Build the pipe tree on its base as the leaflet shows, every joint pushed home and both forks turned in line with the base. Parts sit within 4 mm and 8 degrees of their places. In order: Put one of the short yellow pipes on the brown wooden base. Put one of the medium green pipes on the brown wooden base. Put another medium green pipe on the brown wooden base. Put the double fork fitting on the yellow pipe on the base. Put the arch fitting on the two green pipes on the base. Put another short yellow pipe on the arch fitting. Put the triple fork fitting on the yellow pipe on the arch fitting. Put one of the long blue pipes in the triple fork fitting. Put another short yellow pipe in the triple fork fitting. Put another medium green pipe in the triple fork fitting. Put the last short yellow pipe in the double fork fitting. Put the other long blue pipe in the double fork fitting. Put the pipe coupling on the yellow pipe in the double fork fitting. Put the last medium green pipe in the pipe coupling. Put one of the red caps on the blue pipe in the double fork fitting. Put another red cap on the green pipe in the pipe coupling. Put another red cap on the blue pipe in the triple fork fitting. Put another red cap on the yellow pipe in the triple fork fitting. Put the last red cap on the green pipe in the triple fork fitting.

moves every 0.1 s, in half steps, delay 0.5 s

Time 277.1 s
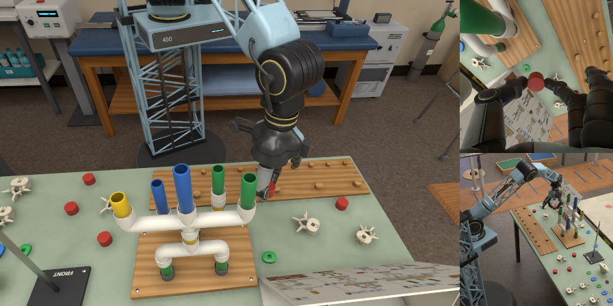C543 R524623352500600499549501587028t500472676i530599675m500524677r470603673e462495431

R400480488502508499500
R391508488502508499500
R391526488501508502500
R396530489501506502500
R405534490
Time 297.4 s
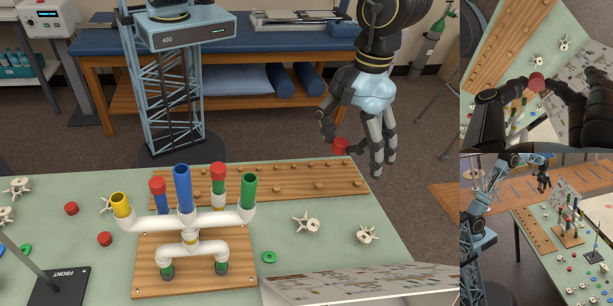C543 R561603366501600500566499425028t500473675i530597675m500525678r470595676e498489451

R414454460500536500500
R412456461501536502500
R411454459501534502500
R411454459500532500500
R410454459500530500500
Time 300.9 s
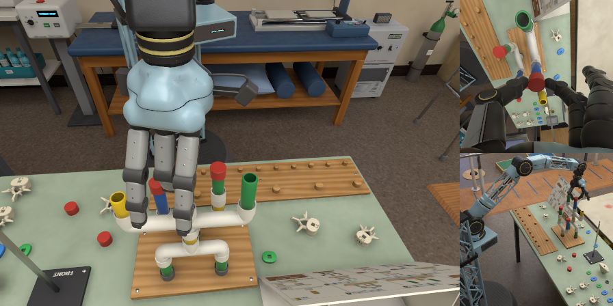C543 R483583323500600500485500401028t500473675i530595676m500525677r470594676e468490436

Rm500501500
Rt500499500
R500500500m500501500
R500496500t500499500i500502499m500501500r500502499
R500480500t500495500i500504498m500505500r500504498
R495466504t500489500i500515492m500510500r500514493
R471470515t500488500i500520488m500511500r500522488
R446488528t500492500i500519488m500507500r500520488
R425516536500502500500i500515489r500514490
R418538541500504500500i500509493r500509492
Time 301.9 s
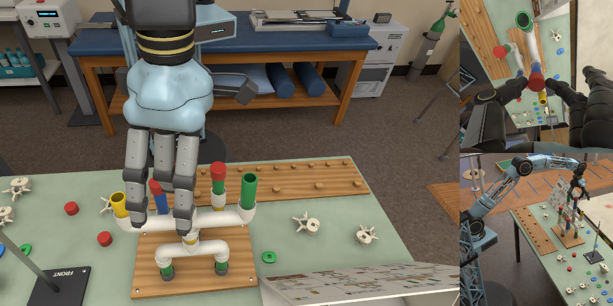C543 R483582323500600500485500401033t500471676i530595676m500528678r470595676e468490436

R417548541500506500500t500499500i500507495
R417550541500506500500r500504496
R417550541500506500500
R418554541502506499500r500502499
R418552541502508499500r500501500
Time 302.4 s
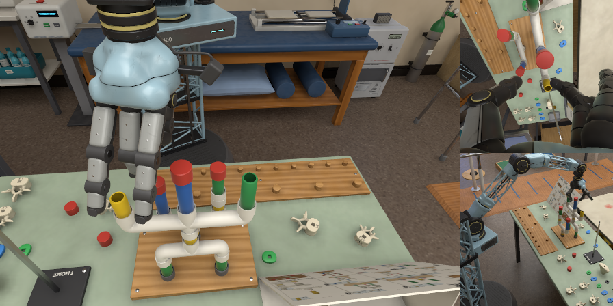C543 R471580329500600499484499401055t500460676i530619661m500538678r470619662e463483441

R418552541500508500500
R417552541500506500500r500499501
R418554541500506500500
R418554541501508502500
R418552541501508502500
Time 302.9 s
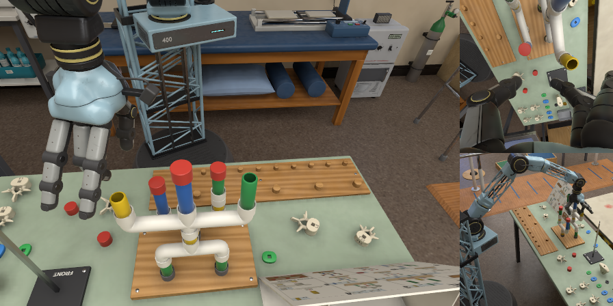C543 R448594340500600500478500402055t500460676i530624657m500538678r470625656e454477446

R420552540500508500500
R418554541500508500500
R420558540500506500500
R424560539500506500500
R429566535500506500500
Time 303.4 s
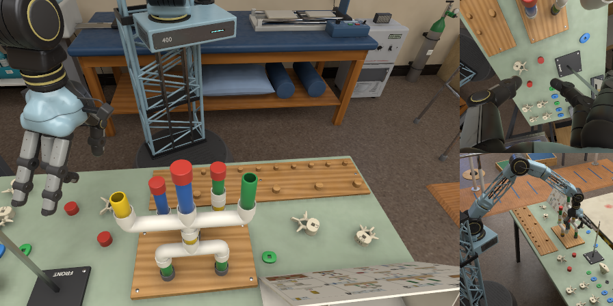C543 R425609351500600500471500404055t500460676i530624657m500538678r470625657e446475446

R434574531500506500500
R442582529501506502500
R450588526501506502500
R460592521500504500500
R467596517498504501500
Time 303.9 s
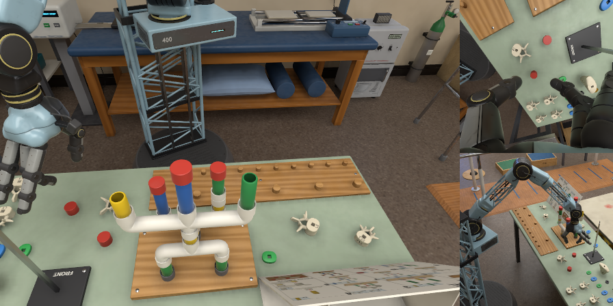C543 R404625362500600500465500406055t500460676i530624657m500538678r470625657e435478444

R478590511498502501500
R489580506
R494560502
R498542501
R501520502
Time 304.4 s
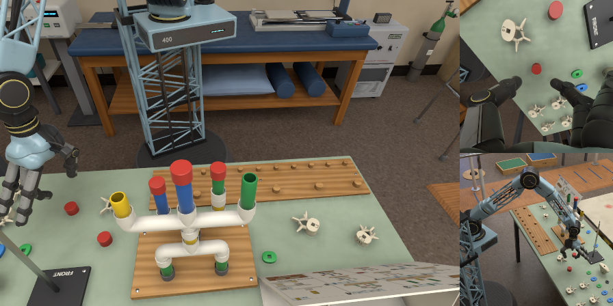C543 R390649368500600501460501408055t500460676i530624657m500538678r470625657e424489436

hold
hold
hold
R501510497t500502500m500498500
R501520496t500505500m500495500
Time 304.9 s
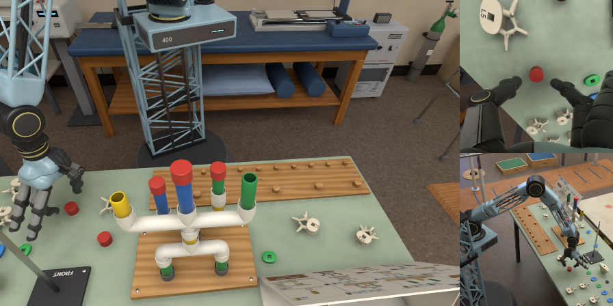C543 R387666370500600500460500408055t500460676i530624657m500538678r470625657e418501428

R501528497
R500530500t500505500m500495500
R500526500t500505500m500495500
R499518498t500505500m500495500
Rt500505500m500495500
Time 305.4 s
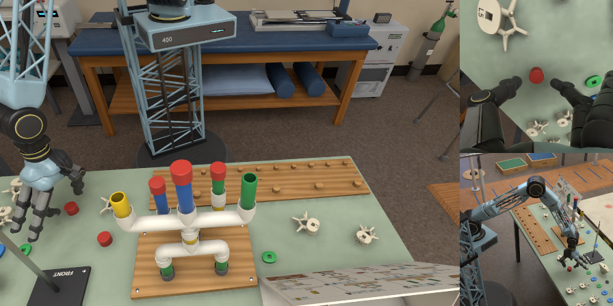C543 R387668369500600500460500408054t500460676i530624657m500537678r470625657e418502428

R501502502t500505500m500495500
Rt500505500m500495500
R500500500t500505500m500495500
Rt500505500m500495500
Rt500502499m500496499
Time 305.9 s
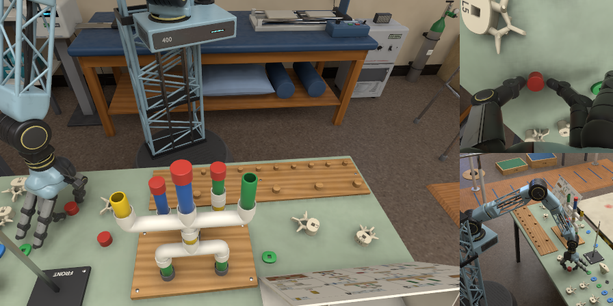C543 R387674369500600500460500408039t500467676i530624657m500530678r470625657e417507425

Rt500506498i500497503m500490497r500497503
Rt500509497i500493506m500484494r500492507
R500496500t500510497i500493506r500491508
R503476501t500511497i500492506m500484495r500491507
R509452501i500492506m500484495r500491507
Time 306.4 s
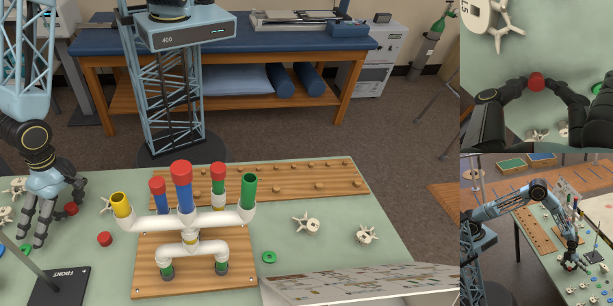C543 R387674369500600500460500408030t500472676i530624657m500525679r470625657e417508425

R525430500i500492506r500493505
R545418503i500492505r500493505
R558412503i500492505r500497502
R564412505r500497502
R568412504i500493504r500499500
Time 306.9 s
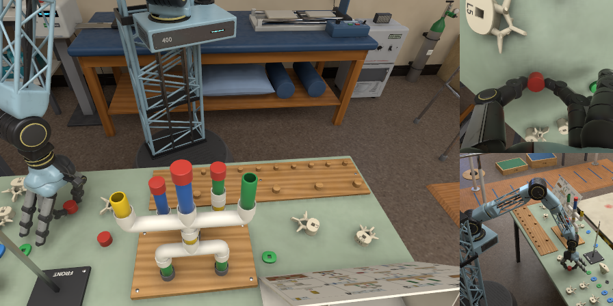C543 R387671369500600500460500408028t500473676i530616664m500524678r470615665e417506426

R569412499
R569414493r500498501
R568414483i500497501r500495503
R566416471
R563418461i500497501r500496502
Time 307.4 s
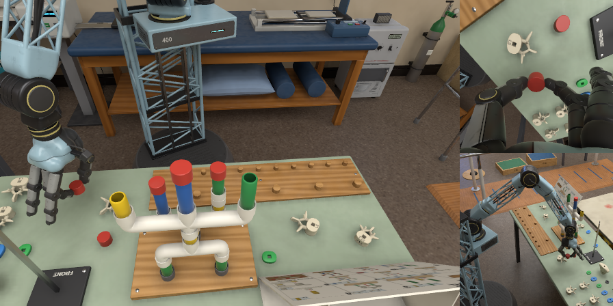C543 R401648370500600499460499408028t500473676i530605672m500524678r470607671e428489435

R560422452i500496502
R558424444500500500500
R556426438r500497501
R552428433
R549432428499500498500r500497501
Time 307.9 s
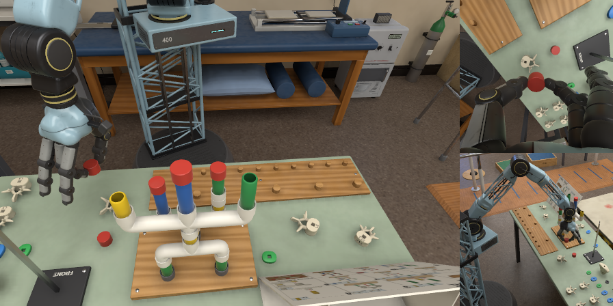C543 R420625365500600499460499408028t500473676i530599675m500524678r470602673e442476446

R547434424r500496501
R549434424
R549438424
R544446427
R540456433
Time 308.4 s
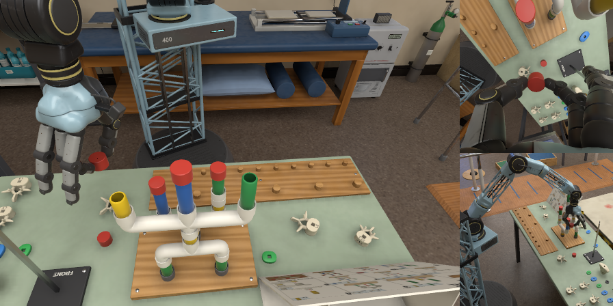C543 R435604349500600499460499408028t500473676i530595677m500524678r470598675e451474448

R530478450
R519498469
R508506487
hold
hold
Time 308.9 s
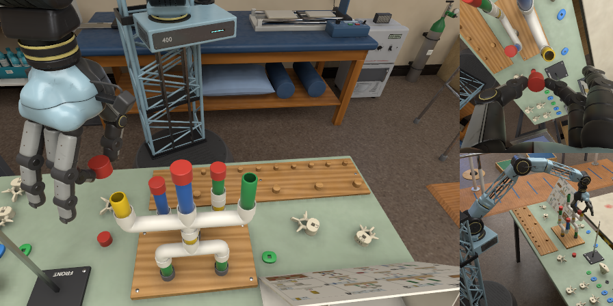C543 R448587329500600499460500408028t500473676i530595677m500524678r470594676e455482441

R498500501
hold
hold
R510504493
R519508486501500502500
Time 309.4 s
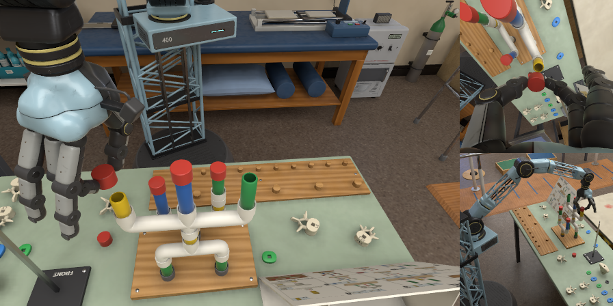C543 R452586323501600499460500408028t500473676i530595677m500524678r470595676e457487436

R518516484503500501500
R513520488
R505522494
R502520499
R501518502
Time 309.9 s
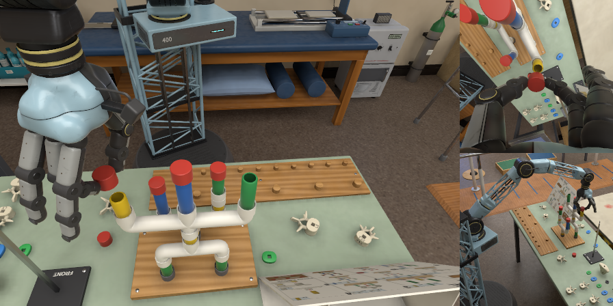C543 R453587322501600499460499408028t500473676i530595677m500524678r470595676e457488436

R500518500
R500520500
R500520500
R500516500
R500514500
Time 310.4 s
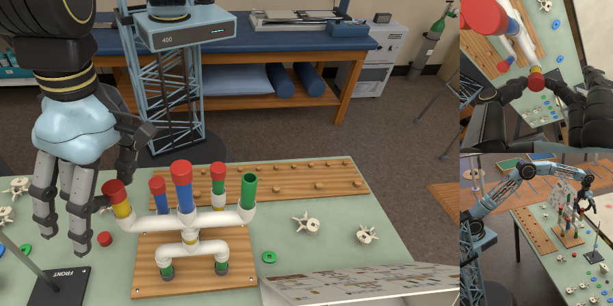C543 R455592320500600500460500408028t500473676i530595677m500524678r470595676e458492432

R501510502
hold
hold
hold
R500498500t500508497m500488496
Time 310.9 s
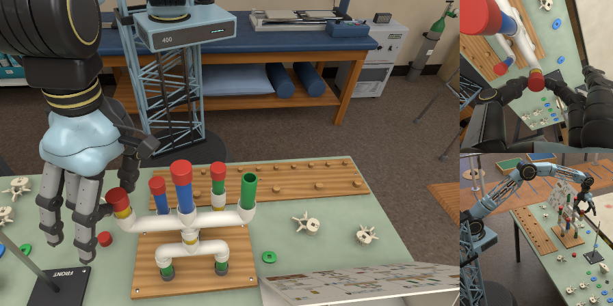C543 R455597320500600500460500408028t500473676i530595677m500524678r470595676e458494431

R500496500t500503499m500496499
R500496500t500499500m500501500
hold
R500498500t500499500
R500494500t500499500m500500499
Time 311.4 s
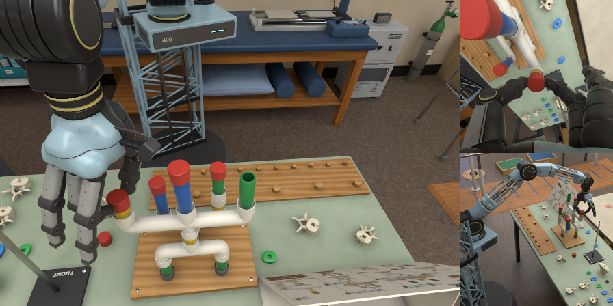C543 R455598320500600500460500408028t500473676i530595677m500524678r470595676e459494431

R500478500t500497500i500502499m500503500r500502499
R497462505t500492500i500511494m500508500r500511495
R488454527t500489500i500517491m500511500r500516491
R476462550500502500500t500490500i500517490m500510500r500521488
R466492572500512500500t500494500i500516489r500519488
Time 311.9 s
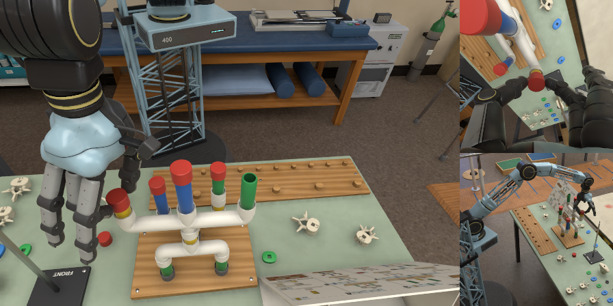C543 R455597320500600500460500408032t500471676i530595677m500526678r470595676e459494431

R460528584502524499500i500511491r500514490
R460550584502532499500i500510492
R460556578500536500500i500507494r500503497
R460558567501536502500r500502498
R459558555500536500500r500502498
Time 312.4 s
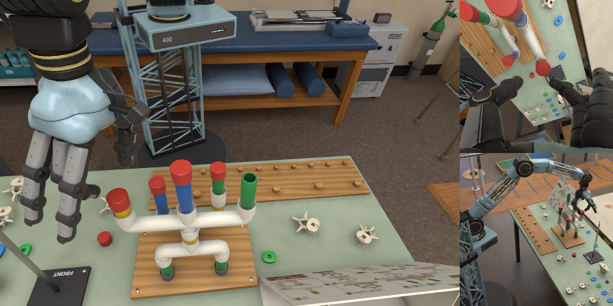C543 R452588328500600499458500409053t500461676i530612667m500537678r470614666e457486437

R456564541502538499500r500504497
R453566530502538499500
R453570511500538500500r500502498
R454570494500538500500
R456574480501536502500
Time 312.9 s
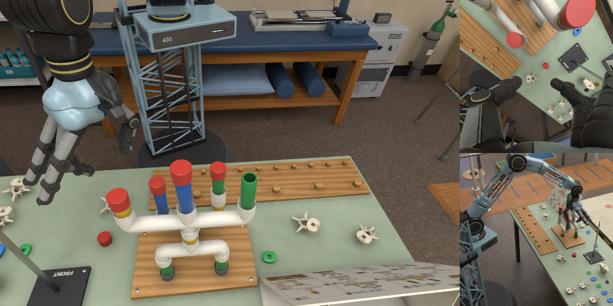C543 R442601347500600499435500424056t500460676i530624658m500539678r470622659e457475447

R459578475499536503500
R466588477498536501500
R473596481498536501500
R481604487498530501500
R486606490498522501500
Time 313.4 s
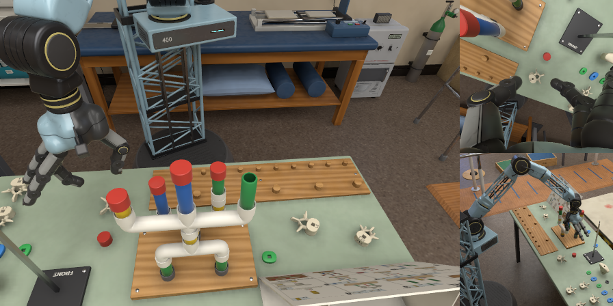C543 R428621352501600500410501456056t500460676i530624657m500539678r470625657e455481442

R490600495
R496588495
R501566497
R500544500
R500522500
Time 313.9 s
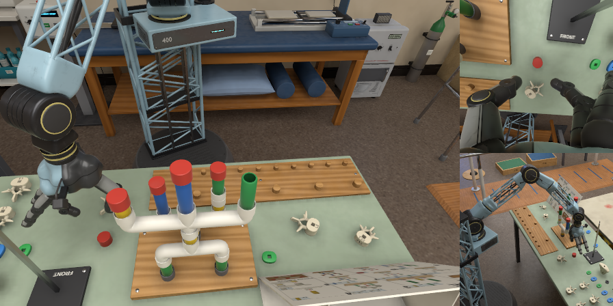C543 R420647347500600501401500486056t500460676i530624657m500539678r470625657e454499427

hold
hold
hold
R500510500t500502500m500498500
R502520499t500505500m500495500
